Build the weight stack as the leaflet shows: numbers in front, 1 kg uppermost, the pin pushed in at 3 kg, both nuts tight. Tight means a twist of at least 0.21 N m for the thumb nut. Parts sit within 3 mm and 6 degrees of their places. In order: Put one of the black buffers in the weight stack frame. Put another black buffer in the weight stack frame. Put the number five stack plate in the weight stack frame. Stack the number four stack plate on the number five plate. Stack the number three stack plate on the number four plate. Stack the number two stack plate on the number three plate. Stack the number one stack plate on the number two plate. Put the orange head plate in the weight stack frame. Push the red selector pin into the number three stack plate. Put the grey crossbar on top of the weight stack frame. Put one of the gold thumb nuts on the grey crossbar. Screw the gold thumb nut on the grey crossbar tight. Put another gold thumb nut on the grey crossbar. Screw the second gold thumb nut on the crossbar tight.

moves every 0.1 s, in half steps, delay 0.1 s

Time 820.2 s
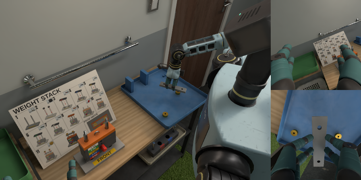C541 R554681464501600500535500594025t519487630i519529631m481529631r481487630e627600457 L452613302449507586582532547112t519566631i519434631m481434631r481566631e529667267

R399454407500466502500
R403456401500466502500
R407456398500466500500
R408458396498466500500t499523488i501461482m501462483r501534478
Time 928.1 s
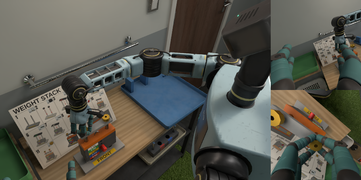C541 R455664374500600500481500402000t520494629i519508630m481511630r481493630e520609415 L452613301449507586583532547112t519566631i519434631m481434631r481566631e528667267

R504494502500552500500
hold
hold
hold
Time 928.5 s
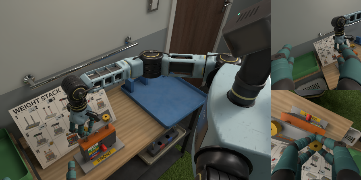C541 R455664374500600500458500409000t520495629i519507629m481511630r481493630e520610415 L452613301449507586583532547112t519566631i519434631m481434631r481566631e529667267

hold
Rt499506497i500489494m500485493r500513493
Rt499498500i500498498m500494497r500503497
Rt499489502i500509501m500505501r500492501
Rt499487502i500512502m500508501r500488501
Rt499487502i500514502m500509501r500486502
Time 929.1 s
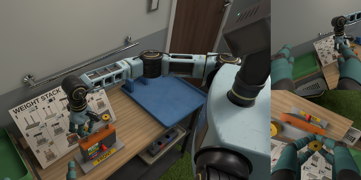C541 R455663374500600500458500409004t520489630i519509629m481513630r481491630e520610415 L452613301449507586583532547112t519566631i519434631m481434631r481566631e529667267

Rt499492501i500514502m500508501r500487501
Rt499498500i500507500m500503500r500495500
Ri500501500r500499500
Rt500501500i500498500m500499500r500502500
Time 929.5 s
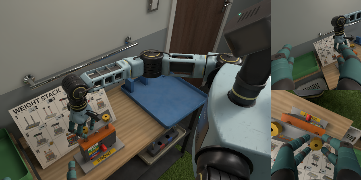C541 R455663374501600500457500410027t518479631i519522631m481521631r481478631e520610415 L452613301449507586583532547112t519566631i519434631m481434631r481566631e529667267

hold
hold
Ri500499500
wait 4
R502500502
hold
hold
R504500500
hold
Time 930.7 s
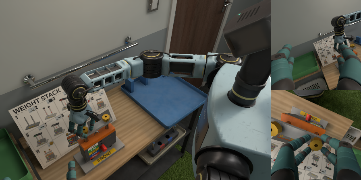C541 R455663374501600500457501410024t519480631i519520631m481520631r481480631e520610415 L452613301449507586583532547112t519566631i519434631m481434631r481566631e529667267

hold
hold
R502482502
R504466500500500502500
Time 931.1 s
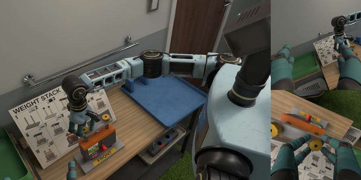C541 R456663374501600500457501410024t519480631i519520631m481520631r481480631e520610415 L452613301449507586583532547112t519566631i519434631m481434631r481566631e529667267

R517444487497500510500
R532436474495500518500
R547438457492500527500
R555450450490500529500
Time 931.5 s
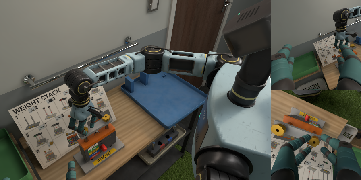C541 R458655371494600499457496410024t519480631i519520631m481520631r481480631e521607418 L452613301449507586583532547112t519566631i519434631m481434631r481566631e529667267

R551466452490500525500e513514535
R538476465491500519500e509534519
R521486480495500510500e504532506
R510494493e502522500
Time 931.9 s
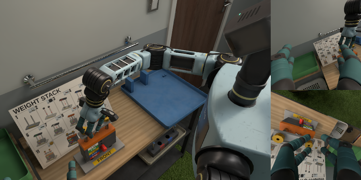C541 R465649364479598494458485410024t519480631i519520631m481520631r481480631e523609426 L452613301449507586583532547112t519566631i519434631m481434631r481566631e529667267

hold
hold
hold
hold
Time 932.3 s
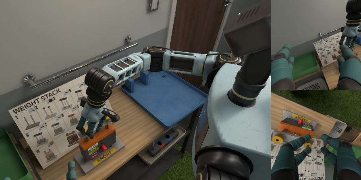C541 R466648363478597493458484410024t519480631i519520631m481520631r481480631e524611426 L452613301449507586583532547112t519566631i519434631m481434631r481566631e529667267

hold
hold
hold
hold
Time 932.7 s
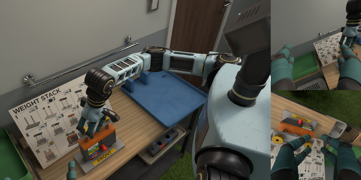C541 R466648363478597493458485410024t519480631i519520631m481520631r481480631e524611426 L452613301449507586583532547112t519566631i519434631m481434631r481566631e529667267

hold
hold
hold
hold
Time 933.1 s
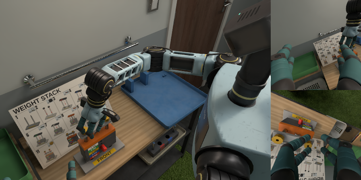C541 R466648363478597493458485410024t519480631i519520631m481520631r481480631e524611426 L452613301449507586583532547112t519566631i519434631m481434631r481566631e529667267

done
